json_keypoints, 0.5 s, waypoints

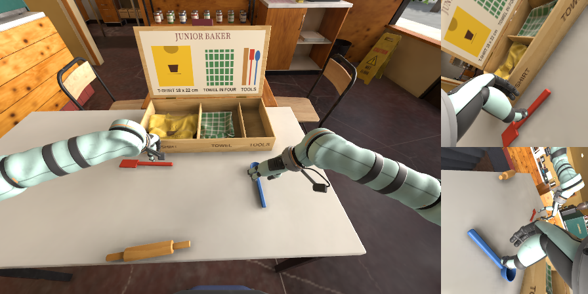R 468 -131 831, 25 0 -97, -1 100 0, 32, tips 13 17 105, 18 62 105, 4 62 105. L 565 229 827, 0 15 -99, -100 4 1, 30, tips 13 -18 104, 17 -60 105, 4 -60 105. Base. Head 0 36. Camera 197 0 1281, 66 0 -75, 0 -100 0
{"right": {"points": [438.3, -131.4, 947.0, 468.3, -157.2, 830.8, 467.6, -104.8, 830.7], "thumb": [13.0, 16.6, 104.8], "index": [17.8, 61.6, 105.1], "middle": [3.6, 61.8, 105.1]}, "left": {"points": [565.1, 211.5, 946.0, 540.2, 230.1, 827.5, 589.9, 228.1, 827.2], "thumb": [12.8, -17.9, 104.4], "index": [17.5, -60.2, 105.3], "middle": [3.6, -60.4, 105.4]}, "base": [0.0, 0.0, 0.000], "head": [-0.001, 0.620]}

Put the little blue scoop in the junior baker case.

{"right": {"points": [454.1, -133.1, 893.9, 473.3, -159.9, 775.5, 470.8, -107.3, 774.9], "thumb": [13.2, 16.6, 104.8], "index": [17.4, 61.5, 105.1], "middle": [3.6, 61.7, 105.0]}, "left": {"points": [566.2, 219.7, 894.8, 543.4, 236.3, 775.6, 592.1, 234.3, 776.0], "thumb": [13.0, -18.3, 104.4], "index": [17.6, -59.7, 105.3], "middle": [3.6, -60.5, 105.3]}, "base": [0.0, -0.2, 0.000], "head": [-0.001, 0.622]}
